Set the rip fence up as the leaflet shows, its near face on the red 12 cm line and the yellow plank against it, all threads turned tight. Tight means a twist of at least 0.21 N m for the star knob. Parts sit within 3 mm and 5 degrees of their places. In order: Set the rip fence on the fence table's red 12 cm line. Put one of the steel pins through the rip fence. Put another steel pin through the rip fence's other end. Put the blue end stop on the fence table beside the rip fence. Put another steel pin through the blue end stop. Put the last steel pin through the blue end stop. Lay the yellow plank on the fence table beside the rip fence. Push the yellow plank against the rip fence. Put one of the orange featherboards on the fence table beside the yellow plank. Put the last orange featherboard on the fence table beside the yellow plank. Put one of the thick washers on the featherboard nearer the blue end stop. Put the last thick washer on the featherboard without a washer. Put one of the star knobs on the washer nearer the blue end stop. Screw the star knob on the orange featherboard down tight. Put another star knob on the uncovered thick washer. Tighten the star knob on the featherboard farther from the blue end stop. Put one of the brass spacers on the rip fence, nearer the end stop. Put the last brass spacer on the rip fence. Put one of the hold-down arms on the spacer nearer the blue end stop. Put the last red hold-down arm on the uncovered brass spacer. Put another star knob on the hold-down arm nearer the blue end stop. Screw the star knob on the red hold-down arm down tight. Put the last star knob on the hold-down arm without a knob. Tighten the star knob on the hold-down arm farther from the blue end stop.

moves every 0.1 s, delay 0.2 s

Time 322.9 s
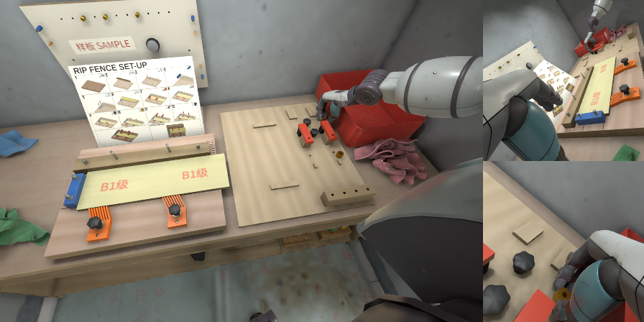C554 R589655420500600499466501594015t522539653i534574654m509574654e653545312 L322603297526594523429534438119t521514652i530370654m506370654e340549176 E473554

hold
hold
R500488500t500508498i499494498m500495498
R499476500
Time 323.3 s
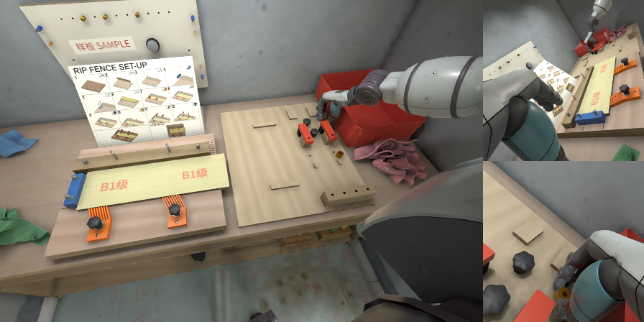C554 R589655420500600499466501594013t522541652i533574655m508574654e653545312 L322603297526594523429534438119t521514652i530370654m506370654e340549176 E473554

R491467500500499501500
R481467498500498500500
R462469496500497500500
R446474494500496500500
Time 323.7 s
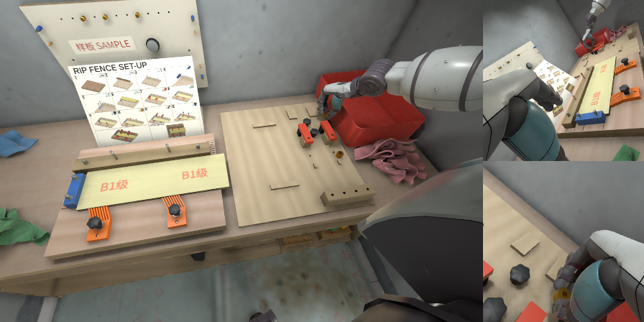C554 R586645420500600499465500594013t522540653i533574654m509574654e654542310 L322603297526594523429534438119t521514652i530370654m506370654e340549177 E473554

R437478493500494500500
R436482491500494500500
R435486489499494500500
R435487489500494500500
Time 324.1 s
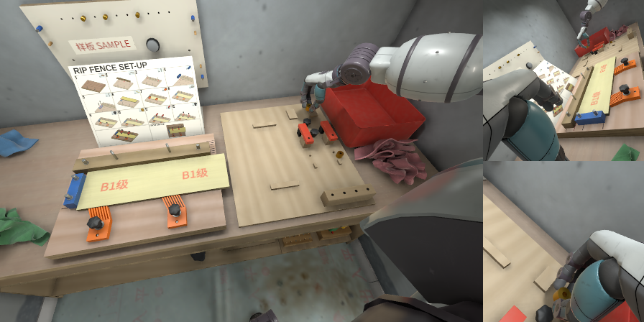C554 R566635417500600500459500591013t522540653i533574654m509574654e652544313 L322603297526594523429534438119t521514652i530370654m506370654e340549176 E473554

R435489488500494500500e477515527
R434490486500495501500
R434491485500494501500
R435492484500494500500
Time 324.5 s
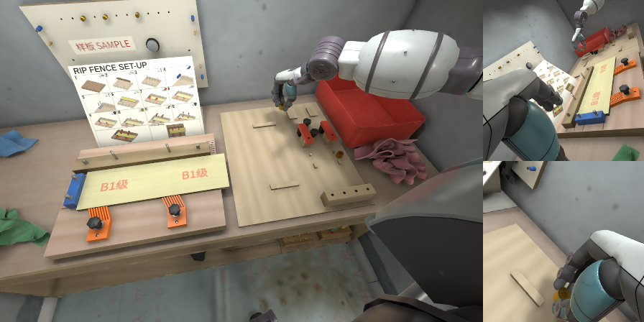C554 R535629412500600500451500587013t522540653i533574654m509574654e643551324 L322603297526594522429534438119t521514652i530370654m506370654e340549176 E473554

R435493484500494500500
R435494483500494500500e462516529
R436494482500494500500e459514528
R436494482500494500500e457515527
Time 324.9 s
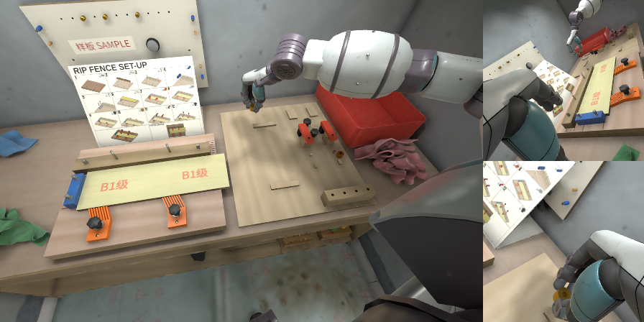C554 R510626406500600500444500583013t522540653i533574654m509574654e630559336 L322603297526594522429534438119t521514652i530370654m506370654e340549176 E473554

R436496480500494500500e454516526
R436497479500495500500e452515524
R436495479500495501500e450513522
R437497478500494501500e448512520
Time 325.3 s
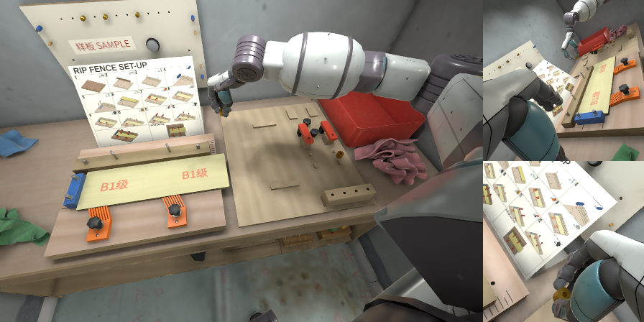C554 R483624398500600499437501578013t522540653i533574654m509574654e611566348 L322603297526594522429534438119t521514652i530370654m506370654e340549176 E473554

R437498477500494500500e446512518
R437497476500494500500e444510515
R437498475500494501500e444509512
R438499475501494501500e443508509
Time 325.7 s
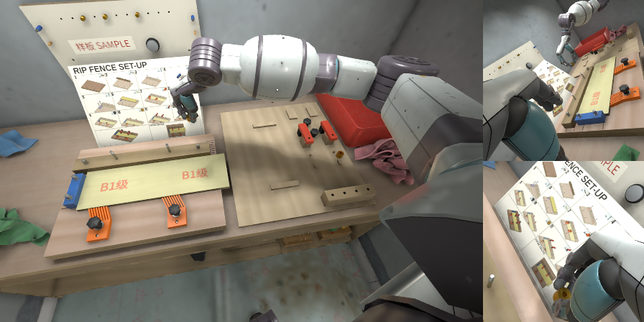C554 R452622387500600499430501572013t522540653i533574654m509574654e589571357 L322603297526594523429534438119t521514652i530370654m506370654e340549176 E473554

R438500474501494500500e442507507
R439501473500494500500t499509498i499495499e442506504
R439502471500494501500e442506500
R440502471501495501500e443505497
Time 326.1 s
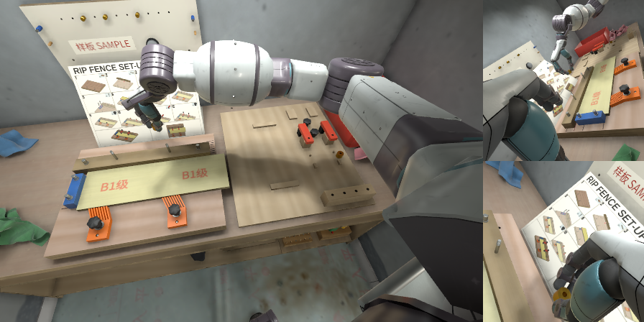C554 R425622376501600499424501565013t522540653i533574654m509574654e564575361 L322603297526594522429534438119t521514652i530370654m506370654e340549176 E473554

R445504472501495501500e447505495
R453508475500495501500e455506493
R466509482500497501500
R479509488500498501500
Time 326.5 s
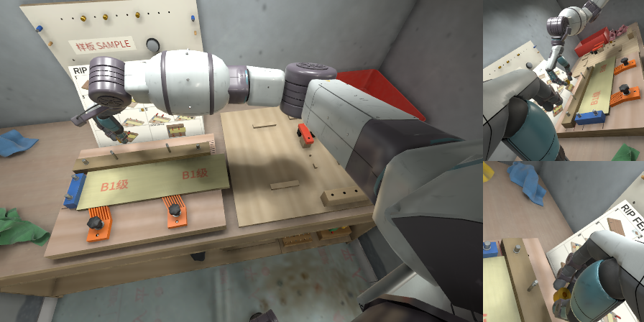C554 R400624364500600500419501559013t521540653i533573655m509574654e539577361 L322603297526594522429534438119t521514652i530370654m506370654e340549177 E473554

R492509494
R498506499
hold
hold
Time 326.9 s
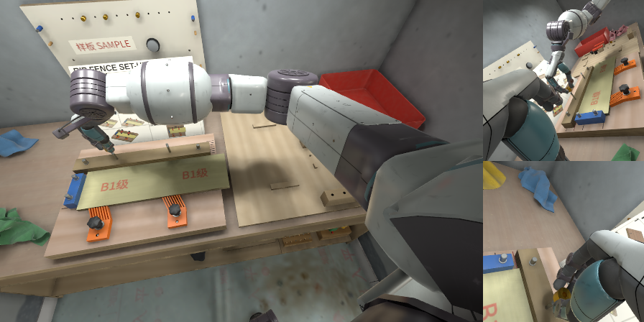C554 R392627359500600499418500557013t521540653i533573655m509574654e529579358 L322603297526594522429534438119t521514652i530370654m506370654e340549177 E473554

hold
hold
R500502500
R500504500
R501506500
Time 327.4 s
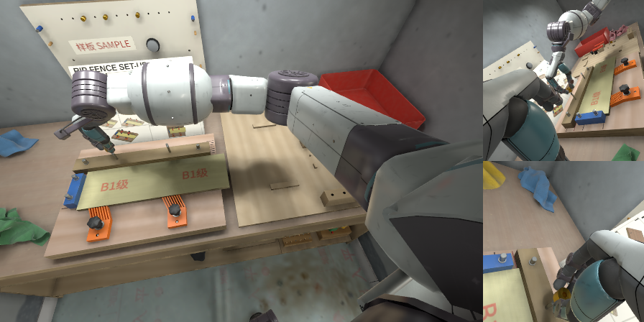C554 R392628359500600500418500557013t521540653i533573655m509574654e529580358 L322603297526594523429534438119t521514652i530370654m506370654e340549177 E473554

R500506500
R500506500
R500505499
R500505500
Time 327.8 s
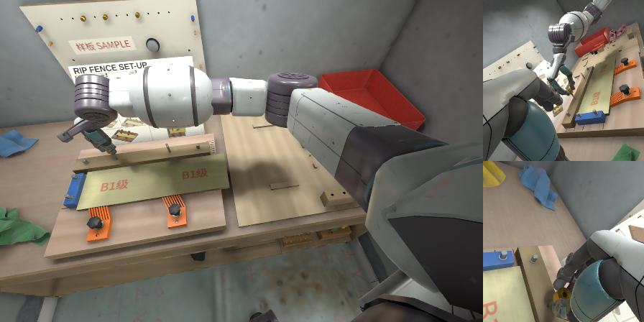C554 R392630359500600499418500557013t521540653i533573655m509574654e529581357 L322603297526594523429534438119t521514652i530370654m506370654e340549177 E473554

R500505500
R500505500
R500506500
R500506500
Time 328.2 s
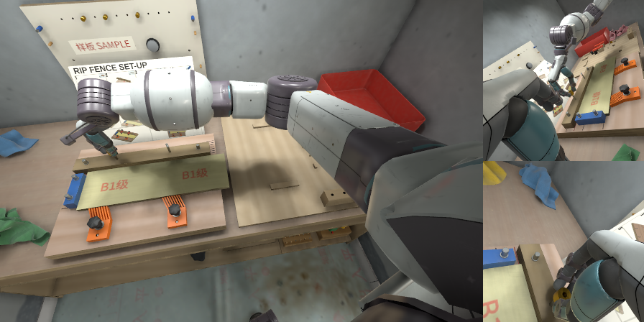C554 R392633359500600499418500557013t521540653i533573655m509574654e529582357 L322603297526594523429534438119t521514652i530370654m506370654e340549177 E473554

R500505500
R500505500
R500505500
R500506500
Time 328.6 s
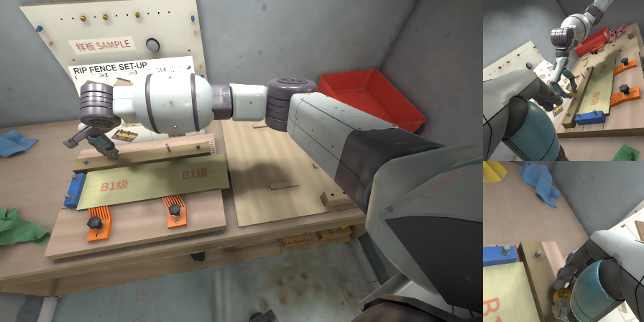C554 R392635359500600499418500557013t521540653i533573655m509574654e529584356 L322603297526594523429534438119t521514652i530370654m506370654e340549177 E473554

R500505500e500499501
R500506500
R500505500
R500505500
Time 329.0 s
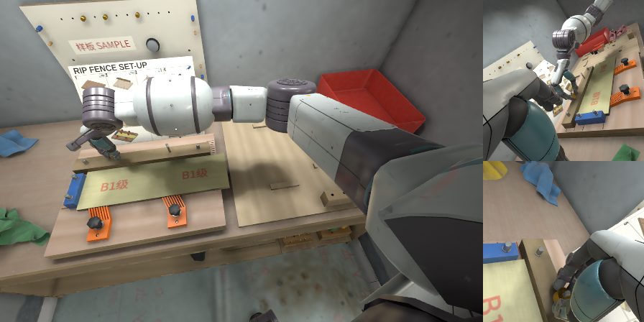C554 R392637359500600499418500557013t521540653i533573655m509574654e529584356 L322603297526594523429534438119t521514652i530370654m506370654e340549176 E473554

R500505500
R501506500
R501506500
R500503500
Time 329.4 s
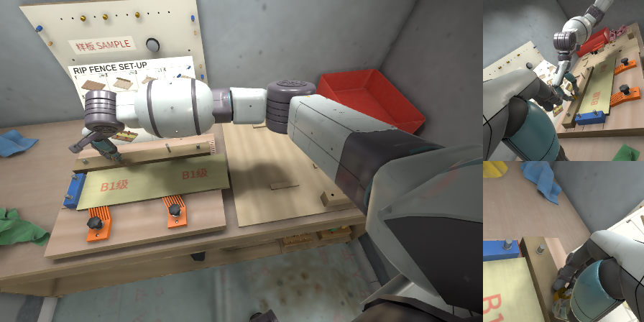C554 R392640359500600499418500557013t521540653i533573655m509574654e529585356 L322603297526594523429534438119t521514652i530370654m506370654e340549176 E473554

hold
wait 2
Rt501510497
hold
R500501500
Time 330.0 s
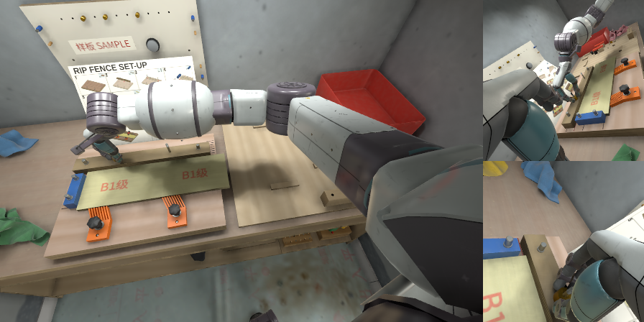C554 R392641359500600499418500557013t521540653i533573655m509574654e530586355 L322603297526594523429534438119t521514652i530370654m506370654e340549176 E473554

hold
hold
R500501500t501507498i499496499m500497499
Rt500502500i500499500m500499500
Rt500499500i500501500m500501500
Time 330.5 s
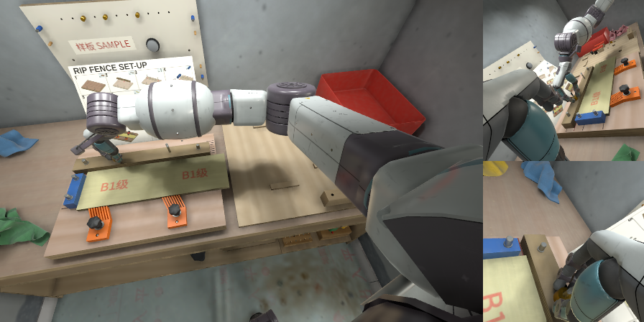C554 R392641359499600499418500557013t521540653i533573655m509574654e530586355 L322603297526594523429534438119t521514652i530370654m506370654e340549177 E473554

hold
Ri500501500m500501500
R500501500t500499500i500501500m500501500
Rt500497500i500504500m500503500
Rt500493500i500510500m500508500
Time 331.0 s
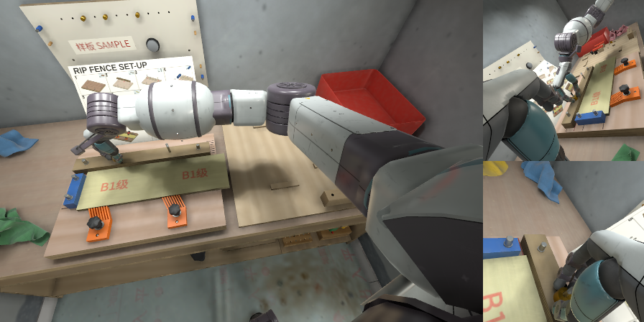C554 R392641359500600499418500557016t521538653i533575655m509576654e530586355 L322603297526594523429534438119t521514652i530370654m506370654e340549176 E473554

Rt500492500i500511500
Rt501492500i500509499
R500498500t501497500m500501500
R500486500t500501500i500502500
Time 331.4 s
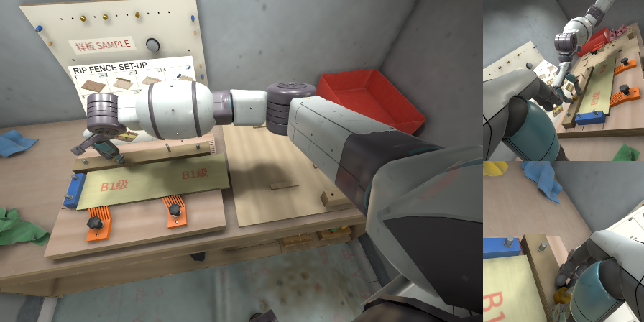C554 R392641359500600499418500557030t521533653i533583655m509582654e530586355 L322603297526594523429534438119t521514652i530370654m506370654e340549176 E473554

R500473500i500499500m500501500
R501467500500501500500t500504500i500500501m500499500e499483506
R505470500500502499500t500501500m500501500e501483507
R520474502500506499500i500497500e514488507
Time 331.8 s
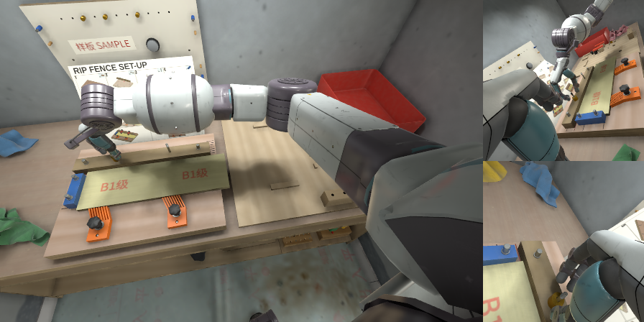C554 R392634359499600500418500557034t521531653i533587654m509584654e530584356 L322603297526594523429534438119t521514652i530370654m506370654e340549176 E473554

R538481503500512500500i500497500e529495507
R555484504500517500500e542498506
R565488503499520500500e548500504
R569491503499521499500e550501502
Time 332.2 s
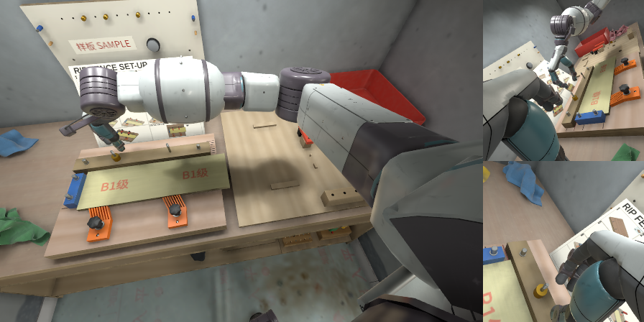C554 R404623360499600500426500567033t521532653i533585655m509585654e536579359 L322603297526594523430535438119t521514652i530370654m506370654e341549176 E473554

R569495503500522499500e549501500
R569496504500522499500e548500497
R569496504500522498500e548499495
R570498504499522498500e547498493
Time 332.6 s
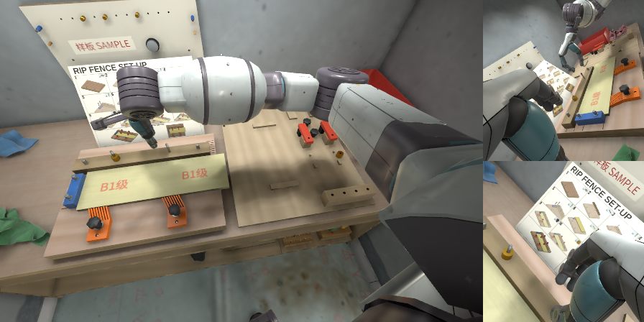C554 R429620361498600500447500585033t521532653i533584655m509585654e557579360 L322603297526594523430534438119t521514652i530370654m506370654e340549176 E473554

R570500504499522498500e547498491
R570500504500522498500e548497489
R569500504500522499500e548495487
R569502503500522499500e548494485
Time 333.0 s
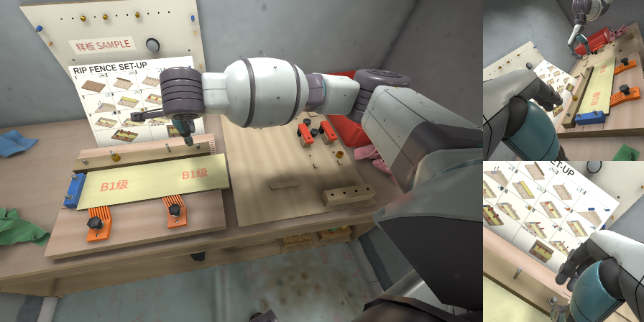C554 R462619363499600500480500598033t521532653i533584655m509585654e579579357 L322603297526594523430534438119t521514652i530370654m506370654e340549176 E473554

R569503504499522498500e548492483
R570503504499522498500e549490480
R570504504500522499500e549487477
R570506503500522499500e549485474
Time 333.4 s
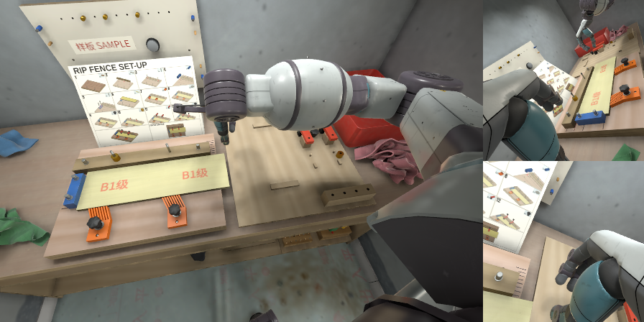C554 R492619365499600500513501599033t521532653i533584655m509585654e601576350 L322603297526594523430534438119t521514652i530370654m506370654e340549176 E473554

R569505504499522499500e547481473
R569506504499522498500e545478472
R570508504500522498500e544475469
R570508504500522499500e543471467
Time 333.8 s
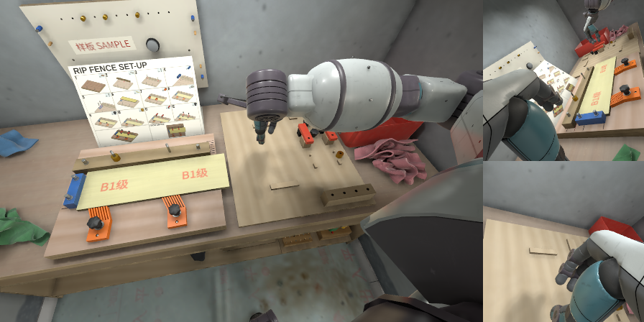C554 R521621366499600500544501590033t521532653i533584655m509585654e623569339 L322603297526594523430534438119t521514652i530370654m506370654e340549176 E473554

R569510504500522499500
R568512504499521499500
R567512504500521499500
R567516504500521499500
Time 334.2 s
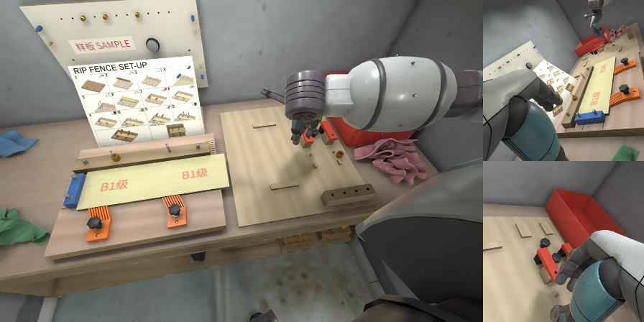C554 R548624368499600500567501574033t521532653i533584655m509585654e641557325 L322603297526594523430534438119t521514652i530370654m506370654e340549176 E473554

R565520503500520500500
R558524503500518500500
R549527503500516499500
R532528502500510499500
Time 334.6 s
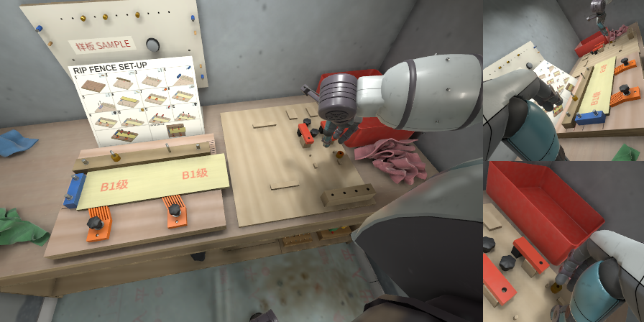C554 R576631369499600499587501550033t521532653i533584655m509585654e653543311 L322603297526594523430534438119t521514652i530370654m506370654e340549176 E473554

R516524501500505499500
R505514500
hold
hold
